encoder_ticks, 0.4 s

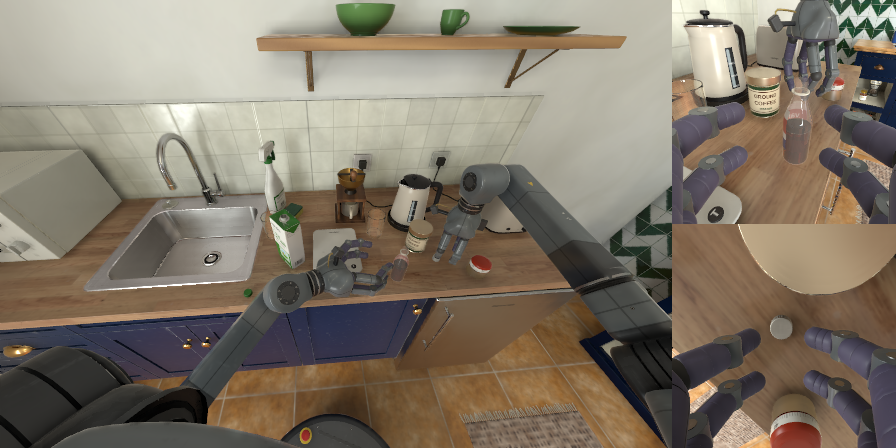R joints 59 33 -49 72 -122 102 -139, 700 -182 52, 0 0 -100, 97 -25 0, 38, tips 22 -29 176, 22 28 176, -22 28 176, -22 -28 176. L joints -25 21 -4 127 -111 33 -142, 540 36 112, 72 -66 -20, -67 -74 0, 69, tips 22 44 176, 22 -44 176, -22 -44 176, -22 44 176. Torso joints 636. Camera 130 24 609, 71 22 -67, 29 -96 0
2718,2425,1487,2871,662,3203,469,38,22,-29,176,22,28,176,-22,28,176,-22,-28,176,1763,2284,1998,3497,784,2429,428,69,22,44,176,22,-44,176,-22,-44,176,-22,44,176,636

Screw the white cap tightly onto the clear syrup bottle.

2716,2426,1488,2873,662,3201,470,39,22,-29,176,22,29,176,-22,29,176,-22,-29,176,1763,2270,1932,3430,810,2366,341,69,22,45,176,22,-44,176,-22,-44,176,-22,44,176,637
